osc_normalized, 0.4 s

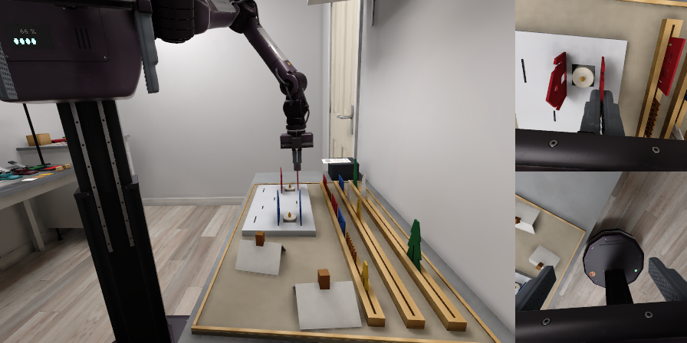R 438 69 378, 0 0 -100, 0 -100 0, 110. L 28 601 114, 0 1 -100, 56 83 1, 2. Base. Camera 739 104 349, -87 41 -27, 45 89 -7

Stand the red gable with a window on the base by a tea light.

[0.000, 0.000, 0.000, 0.000, 0.000, 0.000, -1.00, 0.001, 0.002, -0.056, 0.000, 0.000, 0.000, 1.00, 0.000, 0.000, 0.000]
